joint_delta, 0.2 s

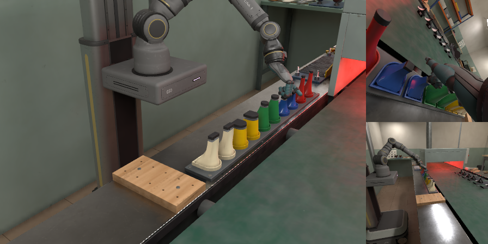R joints -67 46 -52 105 -1 26 50, 510 106 812, -8 -19 -98, 92 -39 0, 0, tips 53 81 67, 20 42 61, 4 42 62. Torso joints 482. Base. Camera 966 -959 1277, -56 70 -44, 78 62 0

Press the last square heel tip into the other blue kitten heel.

R509516514499507490503500t500500500i499500501m500500502 B500500500
